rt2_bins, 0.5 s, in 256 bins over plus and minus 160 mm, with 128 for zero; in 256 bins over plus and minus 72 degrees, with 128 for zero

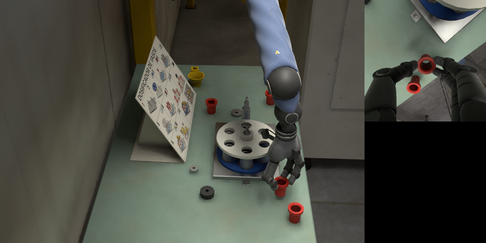R 502 56 894, -1 0 -100, -67 -74 0, 34, tips 0 -28 175, 15 29 177, -15 29 177. Base. Camera 567 1258 2009, 15 -79 -60, -99 -17 -3

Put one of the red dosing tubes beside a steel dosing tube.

0 170 86 186 128 128 119 222 128 128 128 128 127 128 128 127 128 128 128 128
